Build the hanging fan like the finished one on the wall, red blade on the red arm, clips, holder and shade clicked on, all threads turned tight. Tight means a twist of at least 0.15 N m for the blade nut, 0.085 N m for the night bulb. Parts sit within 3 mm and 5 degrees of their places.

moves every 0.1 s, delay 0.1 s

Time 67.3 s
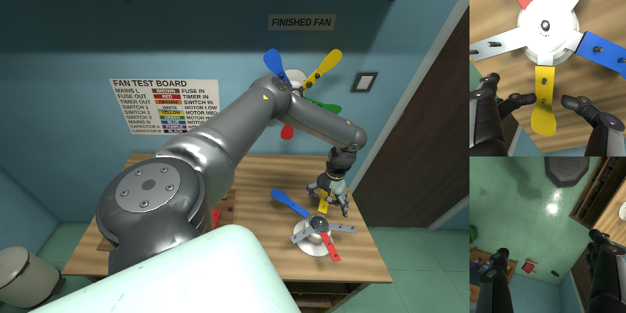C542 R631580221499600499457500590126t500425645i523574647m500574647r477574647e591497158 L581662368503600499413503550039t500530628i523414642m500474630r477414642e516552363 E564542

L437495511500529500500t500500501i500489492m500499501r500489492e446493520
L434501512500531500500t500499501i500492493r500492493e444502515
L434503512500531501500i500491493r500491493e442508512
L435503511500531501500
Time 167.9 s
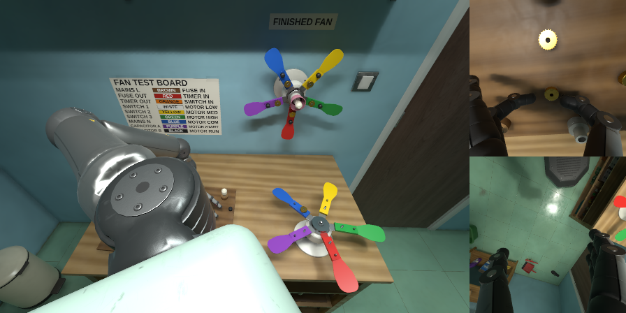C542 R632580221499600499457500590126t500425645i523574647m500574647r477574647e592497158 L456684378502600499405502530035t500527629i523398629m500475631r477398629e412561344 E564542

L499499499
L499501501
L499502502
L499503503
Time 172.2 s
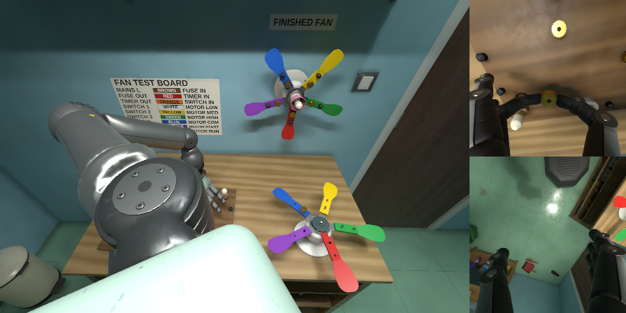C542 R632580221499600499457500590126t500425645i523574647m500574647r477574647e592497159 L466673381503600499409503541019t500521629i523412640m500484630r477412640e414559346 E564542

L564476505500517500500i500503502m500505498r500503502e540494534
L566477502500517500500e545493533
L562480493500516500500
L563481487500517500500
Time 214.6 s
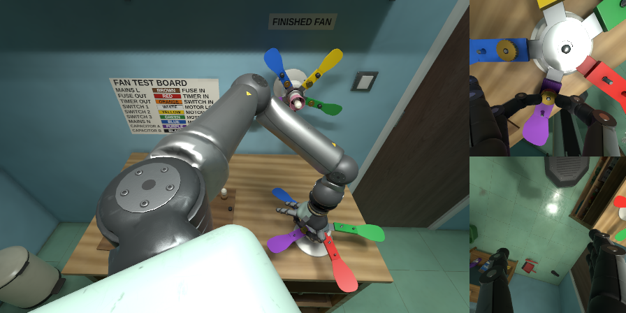C542 R631580221499600499457500590126t500425645i523574647m500574647r477574647e591497158 L556665339496600505558507419017t500519629i523396628m500484630r477397628e506553367 E564542

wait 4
L499500500500500500500t500489494m500516491
L499500500500499500500t500499500m500501500
Lt500501500m500500501
Lt500501500m500499500
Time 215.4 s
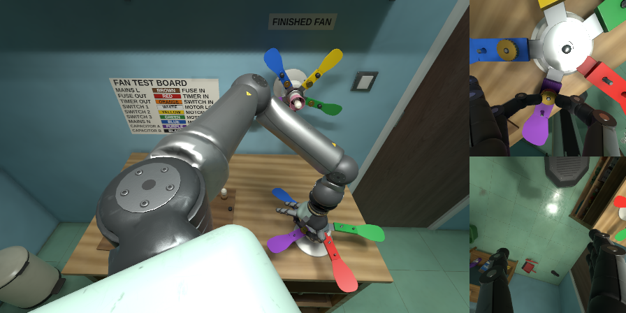C542 R631579221499600499457500590126t500425645i523574647m500574647r477574647e591497158 L556665339496600505559507420018t500520629i523396628m500484630r477397628e506553367 E564542

Lt500501500m500499500
L499498500t500501500m500499500
L495488503500498500500t500505500m500495500
L490479508500493500500t500508499i500501501m500491500
L479482519500476500500t500508499m500492500
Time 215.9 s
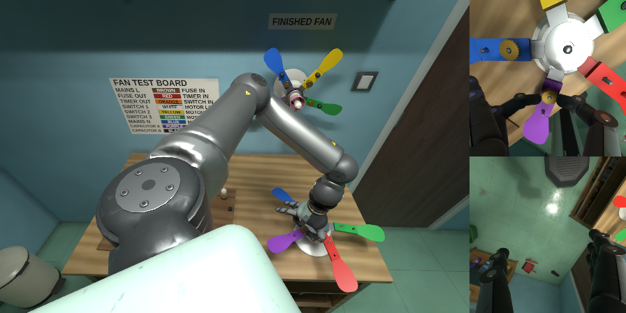C542 R631580221499600499457500590126t500425645i523574647m500574647r477574647e590497158 L555663340495600505560507421023t500523630i523396628m500482630r477397628e505552368 E564542

L470490529499458499500t500504499r500501501
L465497533499449499500t500501500
Re501500503 L466500532499449499500t500498500e458502506
L465501533500448500500
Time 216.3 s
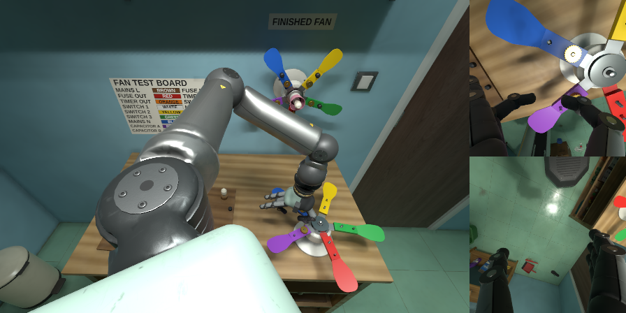C542 R631579221499600499457500590126t500425645i523574647m500574647r477574647e591497158 L545658351494600502592506462037t500529629i523397629m500475630r477397629e488551372 E564542

L465501533500448500500
L465502530500449499500
L463502528500449499500
L460504525500448500500
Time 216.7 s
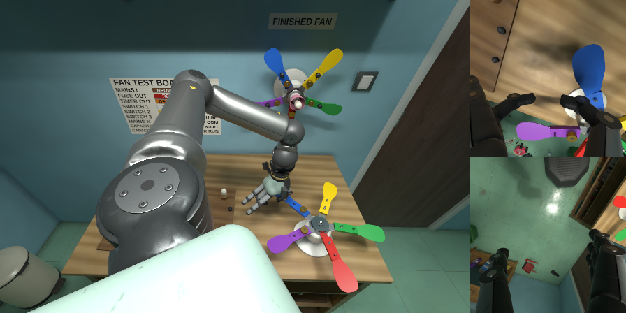C542 R631579221499600499457500590126t500425645i523574647m500574647r477574647e591497158 L530659365495600497592506539035t500527629i523397629m500474630r477398629e468553373 E564542

L457506521500448500500
L456507514500449500500
L453508509500448500500
L454509503501449500500
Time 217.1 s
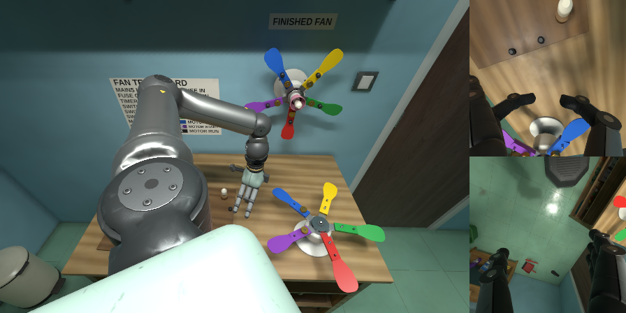C542 R631579221499600499457500590126t500425645i523574647m500574647r477574647e591497158 L512661375498600495537506593035t500527629i523397629m500474630r477398629e449554369 E564542

L455511498501449500500e462502481
L454512491500448500500e462503479
L455513487500448500500e461502476
L455513483500448500500e464500475
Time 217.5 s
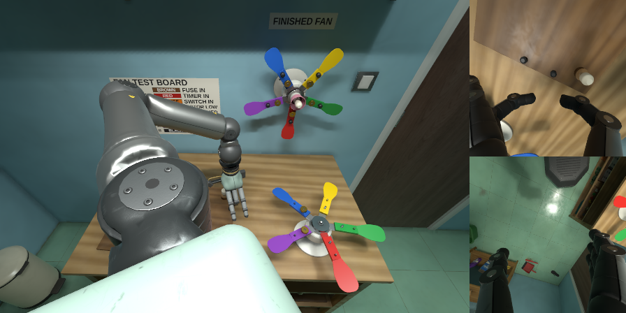C542 R631579221499600499457500590126t500425645i523574647m500574647r477574647e591496158 L492666375502600496461504592035t500527629i523397629m500474630r477398629e431554361 E564542

L457513482500448501500e466501474
L458513481500449501500e469502473
L459513480500448500500e470503470
L460513481499449500500e472505469
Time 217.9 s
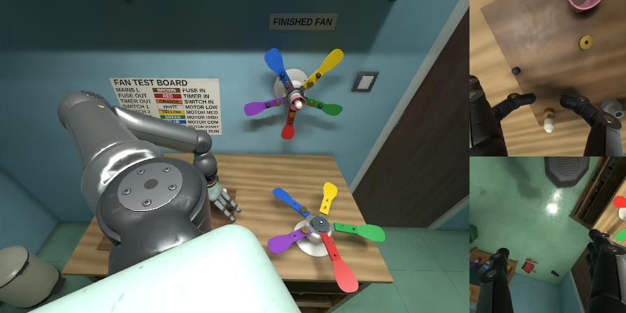C542 R631579221499600499457500590126t500425645i523574647m500574647r477574647e591497158 L473672369503600499407503538035t500527629i523397629m500474630r477398629e416555349 E564542

L461514482499450500500e474507468
L465515484500454501500e478508471
L472515487500462501500e485508478
L483514492500478500500e494507489
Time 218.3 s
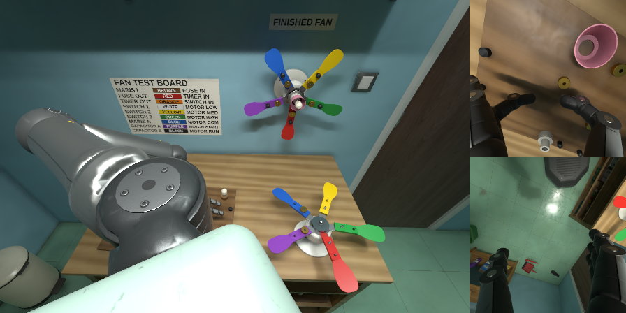C542 R632580221499600499457500590126t500425645i523574647m500574647r477574647e592497159 L457679362503600501406503465035t500527629i523397629m500474630r477398629e404558336 E564542

L492512495500490500500e499506497
L497507498e501503501
Le501501501
hold
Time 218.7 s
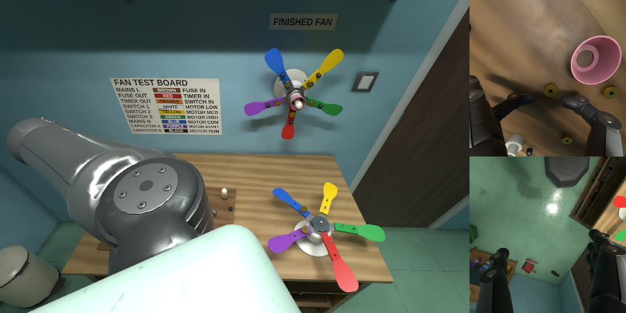C542 R632580221499600499457500590126t500425645i523574647m500574647r477574647e592497159 L452684360502600501416502446035t500527629i523397629m500474630r477398629e403560333 E564542

hold
hold
L500499499
L501499499
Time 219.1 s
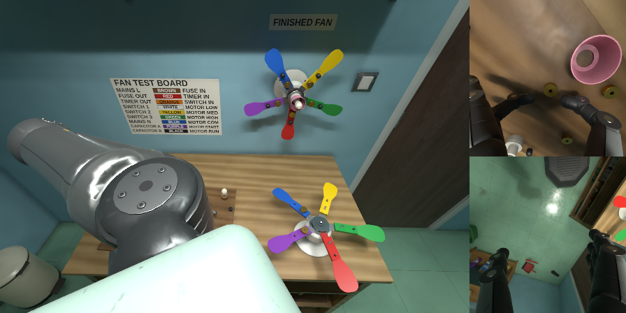C542 R632580221499600499457500590126t500425645i523574647m500574647r477574647e592497159 L452684360502600502416502446035t500527629i523397629m500474630r477398629e403561333 E564542

L501499498
hold
hold
hold
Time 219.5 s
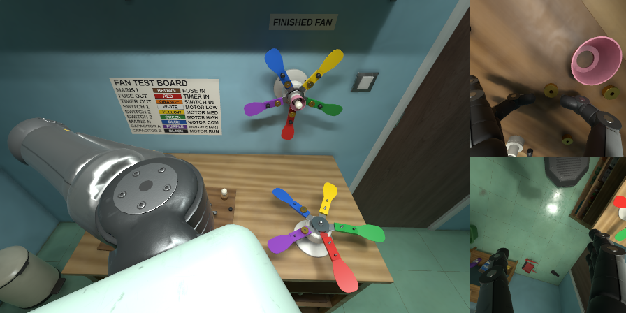C542 R632580221499600499457500590126t500425645i523574647m500574647r477574647e592497159 L452684359502600501416502446035t500527629i523397629m500474630r477398629e403561333 E564542

L499500499
L499502498
L499504497
L499505498
L499505499
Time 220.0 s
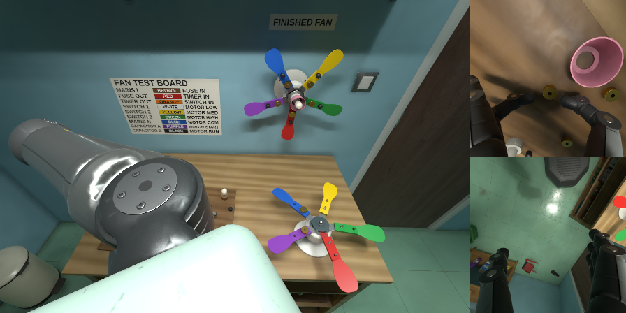C542 R632580221499600499457500590126t500425645i523574647m500574647r477574647e592497159 L452685359502600501416502446035t500527629i523397629m500474630r477398629e403561333 E564542

L499504499
L499504499
L499505499
L500505499
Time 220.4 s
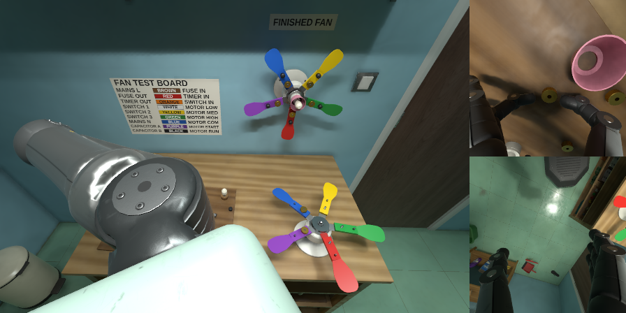C542 R632580221499600499457500590126t500425645i523574647m500574647r477574647e592497159 L452688359502600501416502446035t500527629i523397629m500474630r477398629e404562334 E564542

L500504499
L500504499
L500504499
L499504499
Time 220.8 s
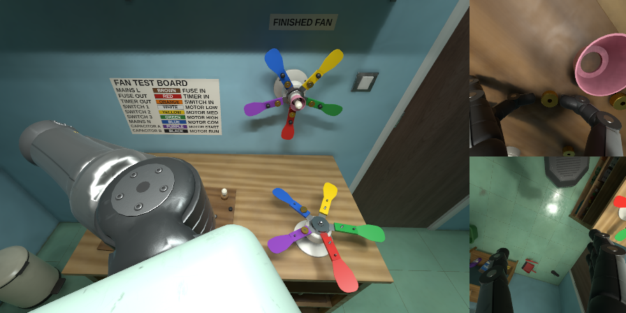C542 R632580221499600499457500590126t500425645i523574647m500574647r477574647e592497159 L452690359502600501416502446035t500527629i523397629m500474630r477398629e404563335 E564542

L500499499
L500498499
hold
hold
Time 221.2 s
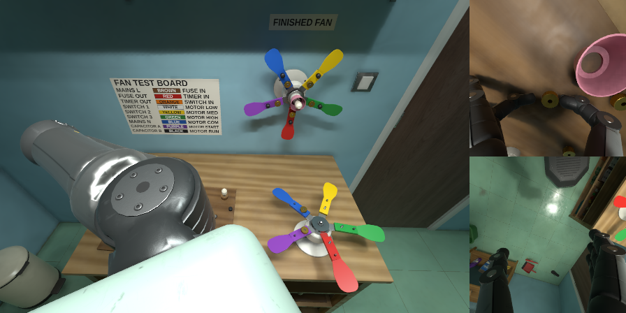C542 R632580221499600499457500590126t500425645i523574647m500574647r477574647e592497159 L452690359502600501416502446035t500527628i523397629m500474630r477398629e405563335 E564542

hold
hold
Lt500501501
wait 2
L498499498500501500500t500497500m500503500
L497499498t500494500m500506500
Lt500490500m500510500
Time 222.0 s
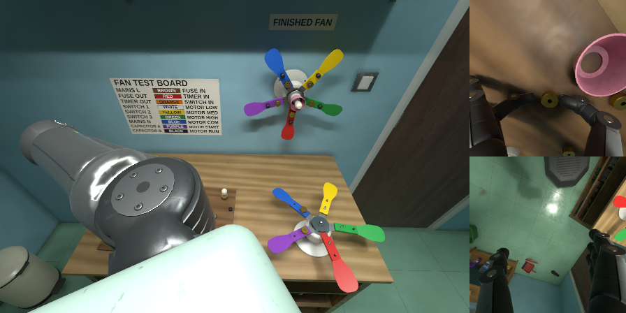C542 R632580221499600499457500590126t500425645i523574647m500574647r477574647e592497159 L452690359502600501416502446034t500527629i523397629m500475630r477398629e405563335 E564542

Lt500489500m500511500
Lt500496500m500501500
Lt500502499i500502502m500502498r500502502
Lt500502498i500505505m500504497r500506505
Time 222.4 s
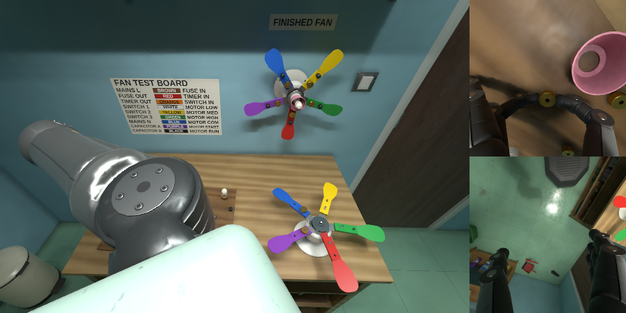C542 R632580221499600499457500590126t500425645i523574647m500574647r477574647e592497159 L451690359502600501415502447020t500519630i523397629m500481631r477398629e404563335 E564542

Li500508507
Lt500498499i500508506m500506499r500506505
Lt500497499i500506505m500504499r500506505
L499499499t500496499i500505504r500506505
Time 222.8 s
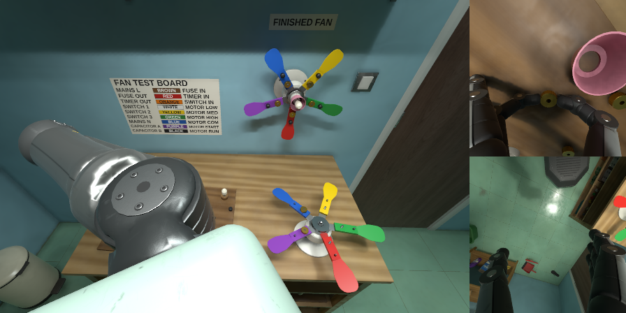C542 R632580221499600499457500590126t500425645i523574647m500574647r477574647e592497159 L451690359502600501415502447021t500522628i523403634m500483629r477403634e404563335 E564542

L499500499500501500500i500506505m500504499r500506504
L499500499i500504503r500504503
L499500498499501500500m500505498
Lr500504503
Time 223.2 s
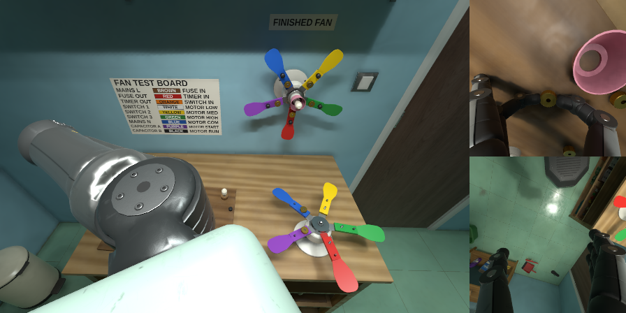C542 R632580221499600499457500590126t500425645i523574647m500574647r477574647e592497159 L451690359503600502415503447020t500521628i523406637m500483630r477406637e404563335 E564542

Lr500503502
hold
L499498499
L499487498
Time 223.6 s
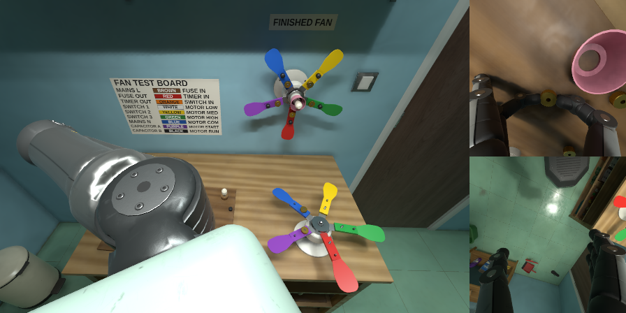C542 R632580221499600499457500590126t500425645i523574647m500574647r477574647e592497159 L451690359503600501415503448020t500521629i523406637m500483630r477407637e404563334 E564542

L502474499500501501500
L512461502500503501500e496484498
L524455505500506500500e502485505
L539463509500509500500e515492522
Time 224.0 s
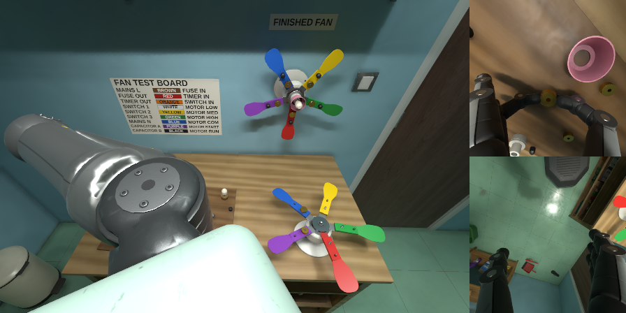C542 R632580221499600499457500590126t500425645i523574647m500574647r477574647e592497159 L454680359502600501414503450020t500521629i523408638m500483630r477412640e403558333 E564542

L552475514500511501500e528502538
L559482517500512500500e539504545
L561485517500512500500e545501546
L560485515500511500500e550500543
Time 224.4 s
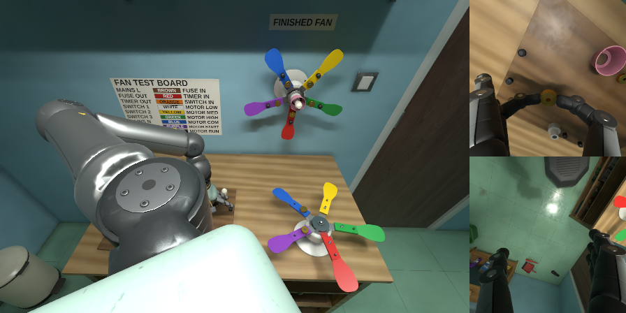C542 R632580221499600499457500590126t500425645i523574647m500574647r477574647e592497159 L474667365502600501407503464020t500521629i523408638m500483630r477412641e413556346 E564542

L559485514500509500500e551499538
L559485512500508500500
L561486512501507500500
L561488508501506500500
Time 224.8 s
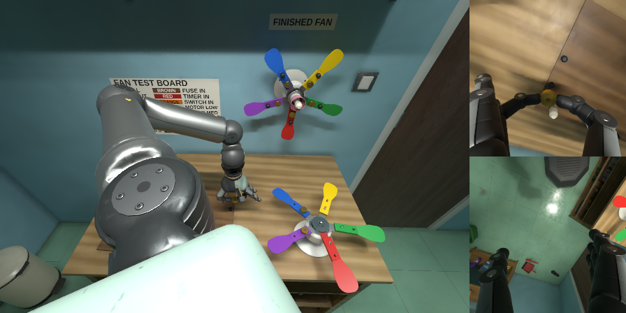C542 R631580221499600499457500590126t500425645i523574647m500574647r477574647e591497158 L501662371502600500403502478020t500521629i523408638m500483630r477412641e435556363 E564542

L561489505500506500500
L561490501500506499500
L562491497500505499500
Re501500503 L562492492501505499500e565492506
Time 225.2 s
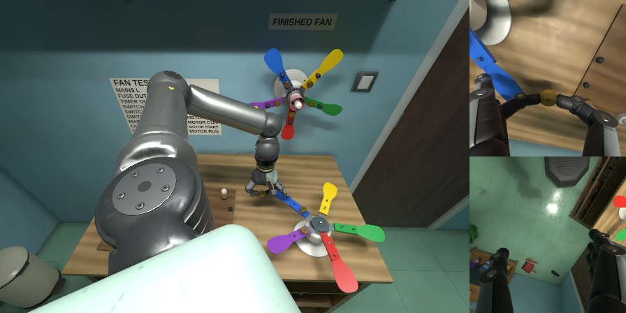C542 R631580221499600499457500590126t500425645i523574647m500574647r477574647e591497158 L527658374502600500401502487020t500521629i523408638m500483630r477412641e460552371 E564542

L562493489501505500500e567492500
L561495486501504500500e565495495
L559497483500503499500
L555497484500502499500
